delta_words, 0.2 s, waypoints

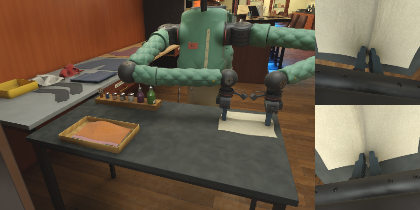R 318 512 958, 0 100 0, -35 0 -94, 11. L 506 512 887, 0 100 0, 35 0 94, 10. Base. Camera 525, -2 41 91, 100 5 0

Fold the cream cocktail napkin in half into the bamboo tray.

R left 1 down 2 close 3 L down 3 tipaway 0 close 1
